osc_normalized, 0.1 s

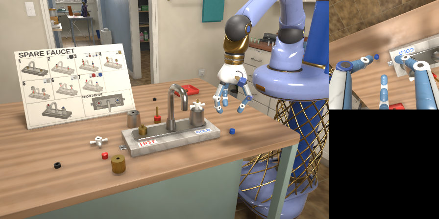R 564 258 955, 1 0 -100, 65 -76 1, 56, tips 0 -37 147, 31 18 147, -31 18 147. Base. Camera 1046 881 1290, -34 -84 -41, -93 38 -1

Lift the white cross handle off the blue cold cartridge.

[0.105, -0.039, 0.070, 0.000, 0.001, -0.109, 0.20, 0.000, 0.000, 0.000, 0.000, 0.000, 0.000, 0.000, 0.000, 0.000, 0.000, 0.000, 0.000]
